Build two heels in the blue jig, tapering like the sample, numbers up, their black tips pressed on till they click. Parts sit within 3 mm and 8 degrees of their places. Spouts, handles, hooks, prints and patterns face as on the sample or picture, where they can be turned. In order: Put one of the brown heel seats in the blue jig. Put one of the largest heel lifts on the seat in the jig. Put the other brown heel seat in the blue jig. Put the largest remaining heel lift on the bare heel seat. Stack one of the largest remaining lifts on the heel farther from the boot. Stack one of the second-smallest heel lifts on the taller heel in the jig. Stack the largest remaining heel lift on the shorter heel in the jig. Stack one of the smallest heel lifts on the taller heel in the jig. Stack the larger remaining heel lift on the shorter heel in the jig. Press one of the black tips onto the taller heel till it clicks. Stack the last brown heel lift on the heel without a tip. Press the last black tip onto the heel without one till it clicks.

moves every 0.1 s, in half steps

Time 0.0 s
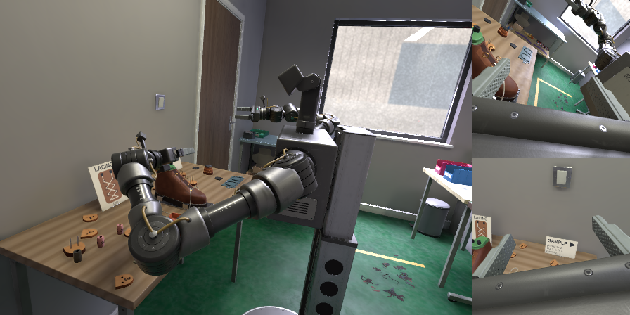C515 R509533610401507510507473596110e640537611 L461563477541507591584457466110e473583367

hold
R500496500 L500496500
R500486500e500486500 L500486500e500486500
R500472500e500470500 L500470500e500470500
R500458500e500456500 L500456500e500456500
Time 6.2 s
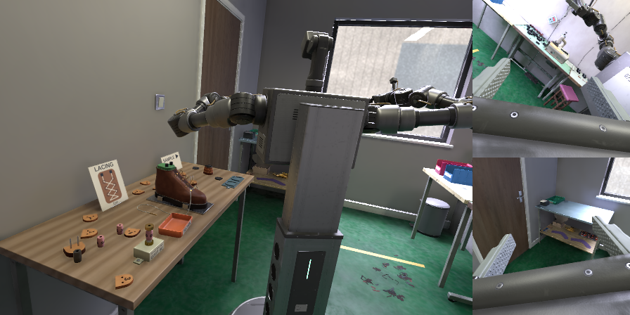C515 R685497607476507597593473525110e731501484 L544528608599507492496457410110e445548560

B565500500
B569500500
B569500500
B569500500
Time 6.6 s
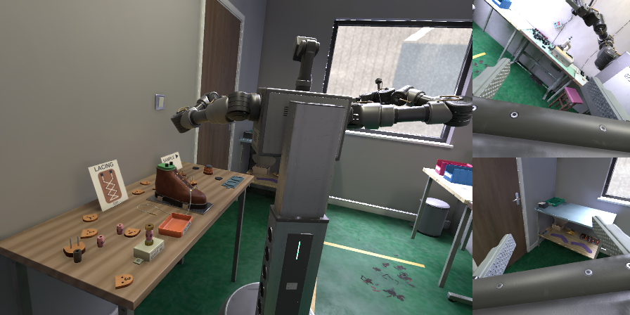C515 R682497631476507597593473525110e728501512 L541528632599507492496457410110e441548588

R500500500 B565500501
B560500501
B554500500
B545500500
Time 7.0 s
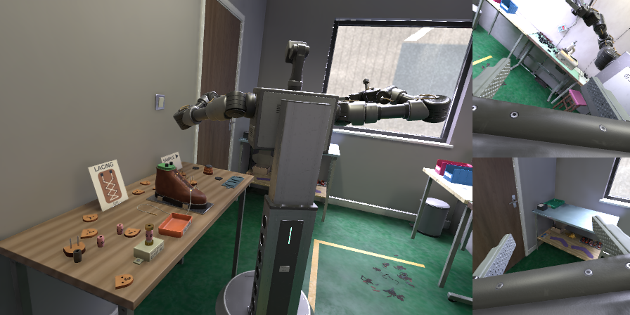C515 R679497661475507597593473526110e725501538 L538528661599507492496457410110e439548613

B536500500
B524500500
B512500500
B504500503
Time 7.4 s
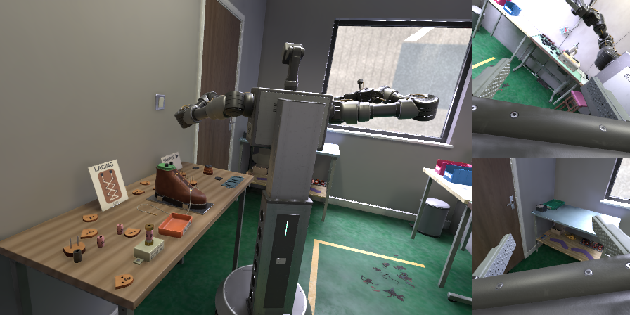C515 R677497672475507597593473526110e723501549 L536528673599507492496457410110e437548624

B500500510
B499500521
B499500533
R495502507 L495502504 B500500543
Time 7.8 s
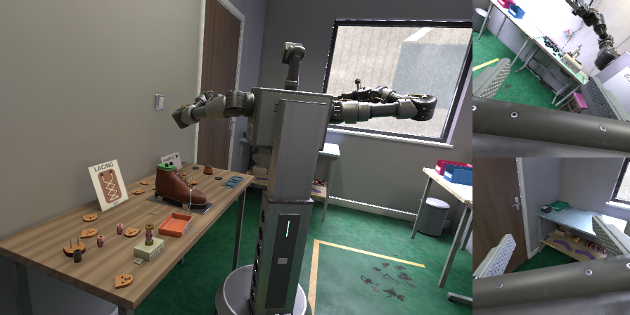C515 R672497676470507595592473530110e724501556 L531528669600507497501457410110e434548617

R495500504 B500500552
B500500560
R498498499 B500500566
B500500573
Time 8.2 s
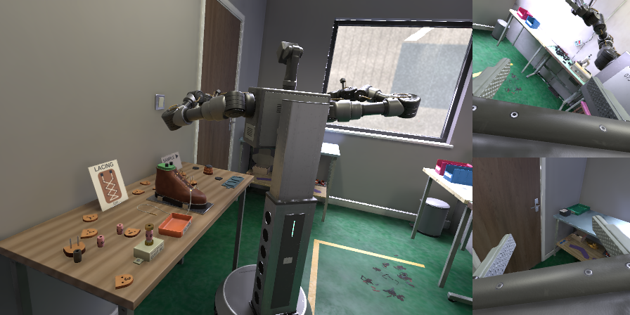C515 R649497691455507589585473545110e721501582 L512528661599507514516457411110e426548592

L498500499 B500500578
R497500501 B500500581
B500500582
B500500584
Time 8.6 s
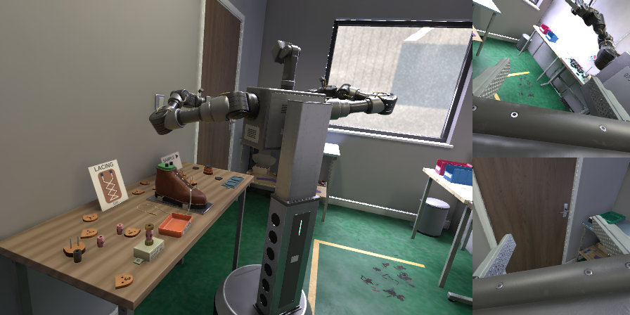C515 R620497704438507578574473561110e711501616 L492528646594507534533457416110e421548557

B500500584
B500500580
L500500500 B500500577
B500500571
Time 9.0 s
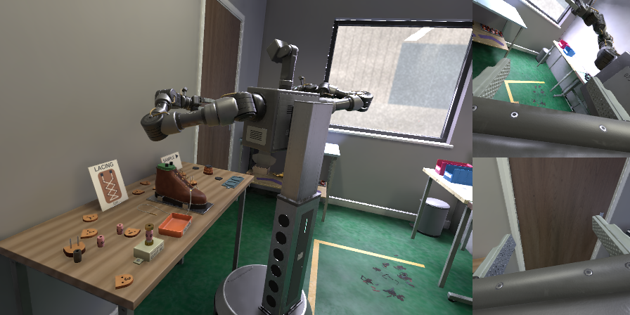C515 R584497711421507561558473577110e694501647 L473528624583507555552457426110e425548521

B500500565
B500500558
R503500499 B500500549
L502500501 B500500539
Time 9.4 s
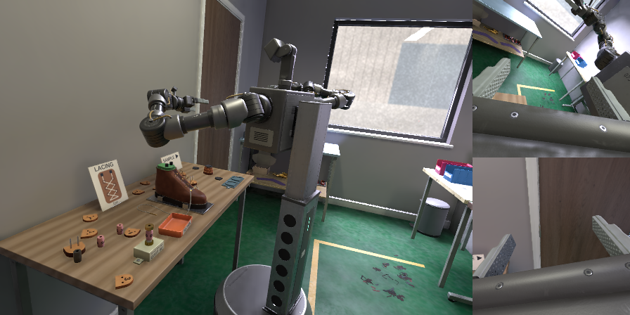C515 R553497710411507544541473587110e676501666 L461528603571507570566457438110e433548497

R504500501 B500500529
L502498504 B500500518
B500500508
R503500502
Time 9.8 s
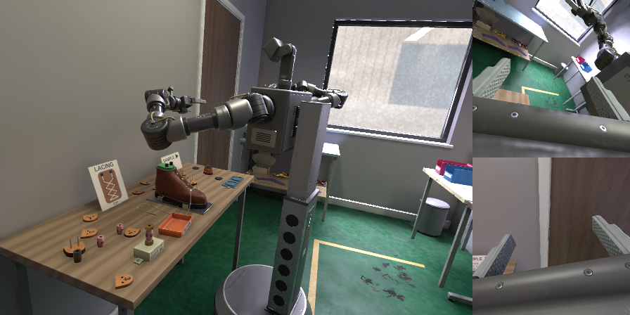C515 R544497708408507539536473589110e670501671 L458528597566507574569457442110e437548489

L502500501
hold
hold
hold
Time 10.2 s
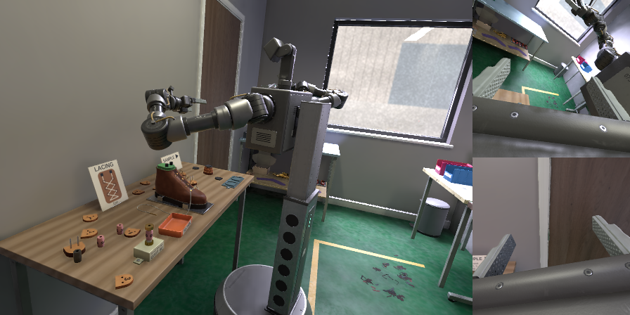C515 R545497709408507539536473589110e670502671 L459528597566507574569457442110e437548489

L493508485498494503471
L485516465497488505500
L473528437492478509500
L465536417489472512500
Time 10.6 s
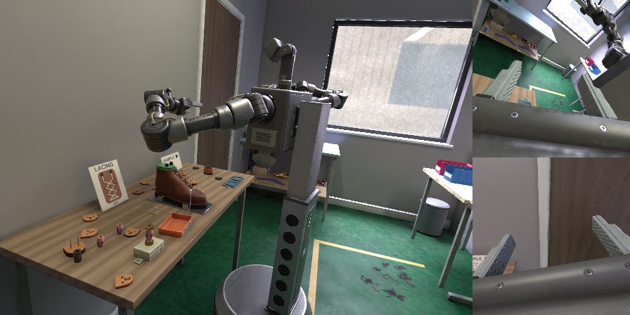C515 R545497709408507539536473589110e670502671 L456530591560511579575458449081e439547480

L459542405486466513500
L456546402486466513500
L456546402485464511500
L455546400483464510500
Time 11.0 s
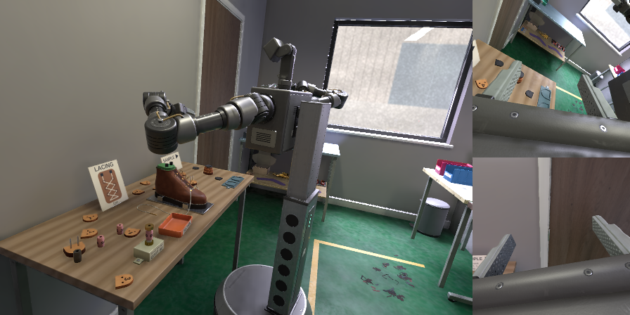C515 R545497709408507539536473589110e670502671 L447539572539523589588461472081e450542455

L456548399482464509500
L455550396482466509500
L455550396482464509500
L454550398483464507500
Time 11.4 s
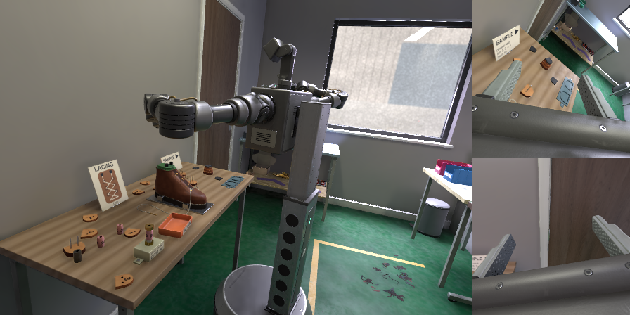C515 R545497709408507539536473589110e670502671 L437550549512537592594466502081e466525435

L454550398482464505500
L455550396481466504500e561384472
L455550396481464504500
L454552395481464504500
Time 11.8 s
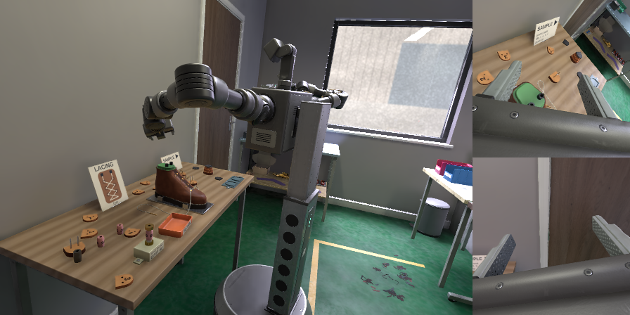C515 R545497709408507539536473589110e670502671 L430558532492548588592469525081e479502428

L455556393480464501500
L456556392480464501500
L458556393481464499500
L458556395481466499500
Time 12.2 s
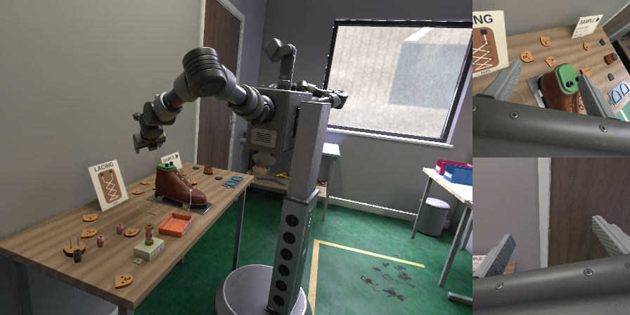C515 R545497709408507539536473589110e670502671 L420571508469559574581475553081e485492427

L459558394481466496500
L459556394481464496500
L459556394482464495500
L461558395482466495500
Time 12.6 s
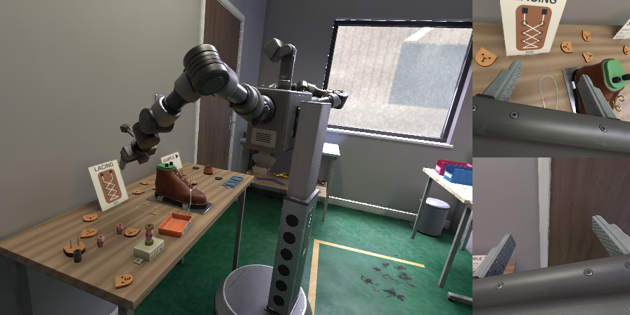C515 R545497709408507539536473589110e670502671 L412582487455569557565481573081e486491427

L461558395481466492500
L464560394481466492500
L462560393482464490500
L464560394484464491500
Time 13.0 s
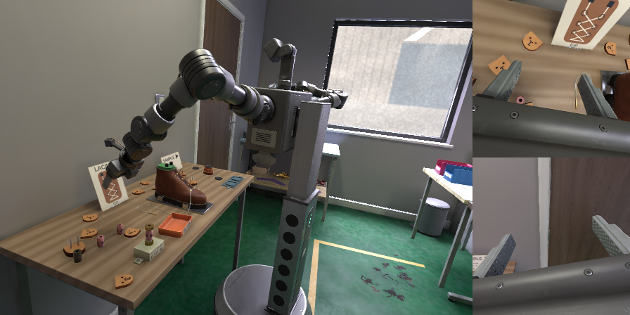C515 R545497709408507539536473589110e670502671 L405593466449577538546487588081e484494427

L465560396485466490500
L466560394484466489500
L466560394485466487500
L465560396485466487500
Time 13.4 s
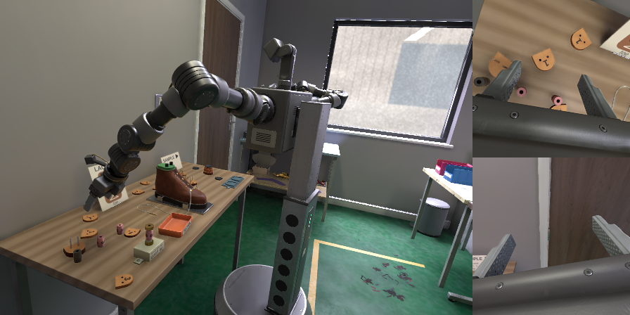C515 R545497709408507539536473589110e670502671 L398605445449584518524493597081e479501427

L467558400487466486500
L472554407489468488500
L479542429491476492500
L487528452493484493500
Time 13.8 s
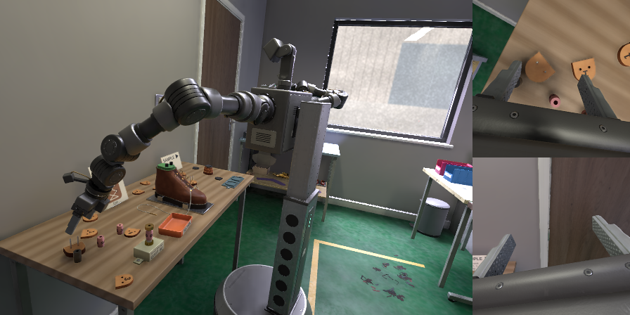C515 R545497709408507539536473589110e670502671 L393615429453588503505499600081e475512429

L493512475
L498504492498496499500
L500500500
hold
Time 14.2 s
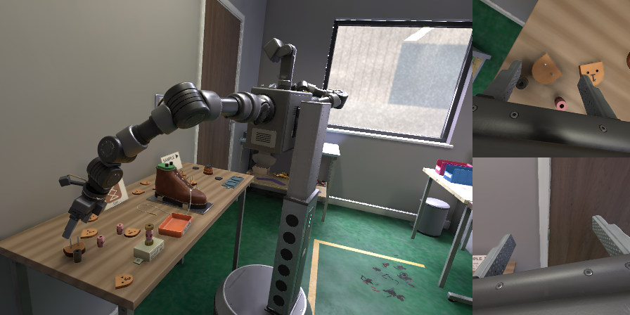C515 R545497709408507539536473589110e670502671 L393616427455589501502500600081e474515429

hold
L496516499
L493534500
L490556500
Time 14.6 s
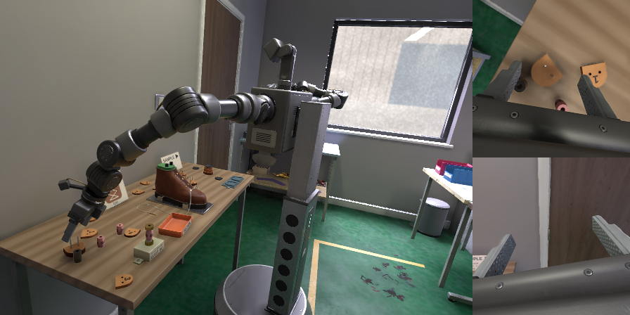C515 R545497709408507539536473589110e670502671 L392619427455589501502500600081e473518429

L488560499
L490556500
L493542500
L497528501
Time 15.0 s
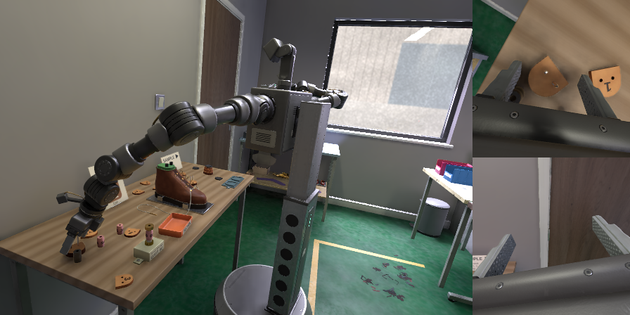C515 R545497709408507539536473589110e670502671 L390631427455589501502500600081e471528432

L500518500
L500508500
L500504500
hold
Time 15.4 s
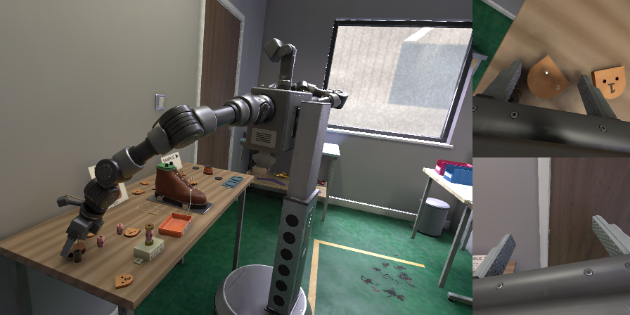C515 R545497709408507539536473589110e670502671 L390632427455589501502500600081e470530432

L501500498500500500476
hold
hold
L500500500
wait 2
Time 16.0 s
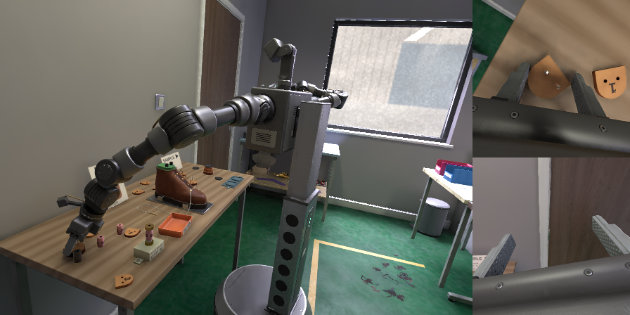C515 R545497709408507539536473589110e670502671 L390632426455589501502500600061e470530432

L498482506500502500490
L497464515500506500500
L490448539500516500500
L485450567500526500500
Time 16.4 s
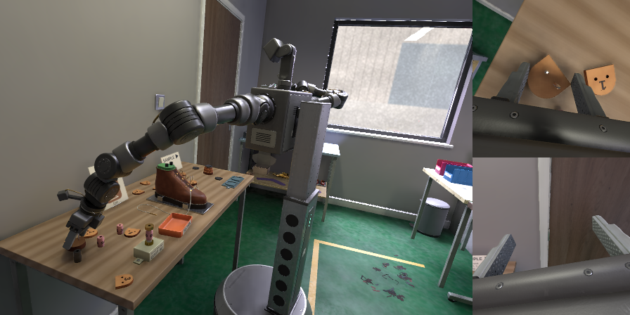C515 R545497709408507539536473589110e670502671 L389627430455589503506500600060e471526431

L481454591500536500500
L481460601500540500500
L484462608500542500500
L486464607500540500500
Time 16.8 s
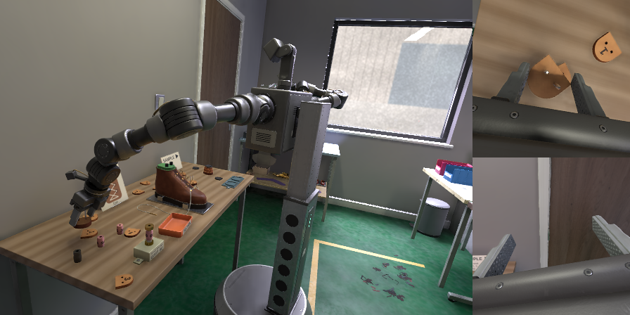C515 R545497709408507539536473589110e670502671 L386619446456589512528500596060e470525432

L491464611501542498500
L497462610501542498500
L502462609501542498500
L506462607500542500500
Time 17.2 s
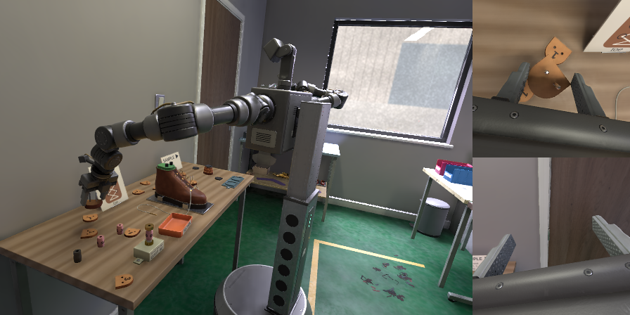C515 R545497709408507539536473589110e670502671 L385612467462589524554500584060e466528435

L509462606502540501500
L514462607500542500500
L520460609501542498500e469512530
L524460606501542498500
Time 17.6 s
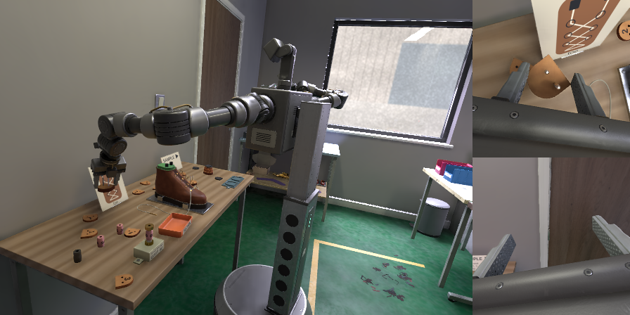C515 R545497709408507539536473589110e670502671 L387604491471589535577500563060e461532440

L527460604500542500500
L532460605500542500500
L536458603500540500500
L540458601501540498500e463498543
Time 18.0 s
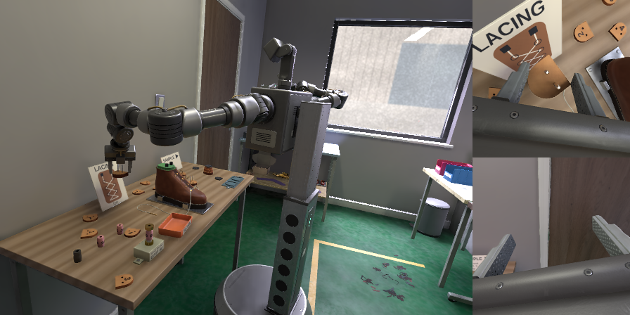C515 R545497709408507539536473589110e670502671 L393596511482589541592501539060e455534447

L542458600501542498500e463484543
L548456599501542498500e463472543
L554456598500542500500e462464544
L557458593500540500500e464464545
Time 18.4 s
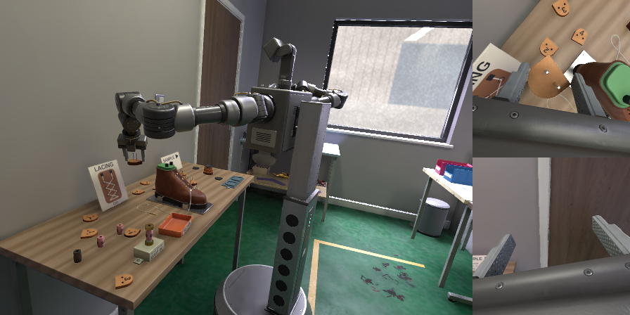C515 R545497709408507539536473589110e670502671 L401589528493589545599500516060e447529455

L560462593500542500500e463458550
L564470591501542498500e466464552
L569484590501542498500e471466553
L574498586500540500500e471480555
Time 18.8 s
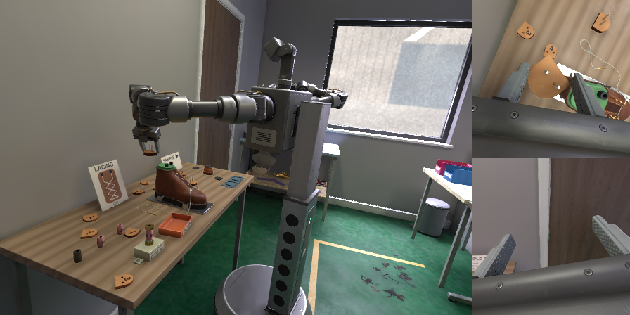C515 R545497709408507539536473589110e670501671 L413582546506589545599500487060e441522465

L578512584500540500500e473490559
L582524581500540500500e470508567
L586534577501540498500
L590538574501540498500
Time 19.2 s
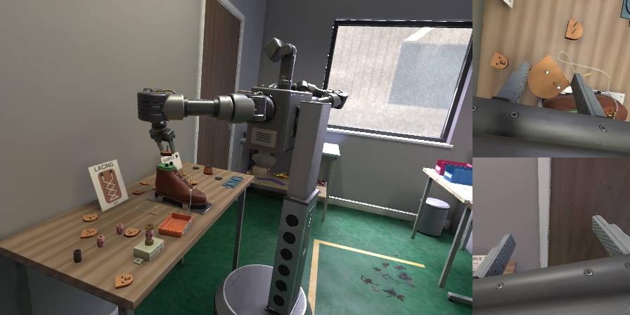C515 R545497709408507539536473589110e670502671 L431586565519589541590500457060e435523478

L590540567500538500500
L594542565500536500500
L597544560500534500500
L597544557500534500500
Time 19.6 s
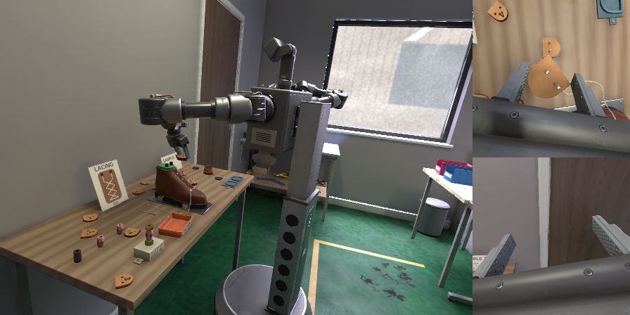C515 R545497709408507539536473589110e670502671 L449594578529589535577500436060e432528493

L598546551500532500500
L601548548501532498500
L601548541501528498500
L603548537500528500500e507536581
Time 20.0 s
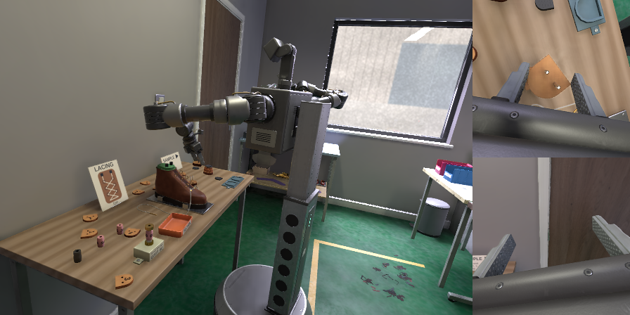C515 R545497709408507539536473589110e670502671 L469604587536589528562500421060e432536509

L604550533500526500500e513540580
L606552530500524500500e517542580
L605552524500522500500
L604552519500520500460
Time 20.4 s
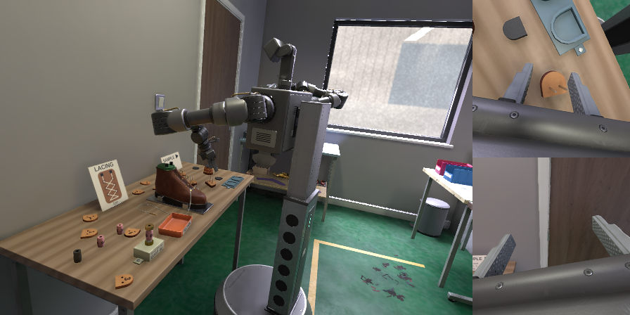C515 R545497709408507539536473589110e670502671 L489614593540589521548500412051e435544525

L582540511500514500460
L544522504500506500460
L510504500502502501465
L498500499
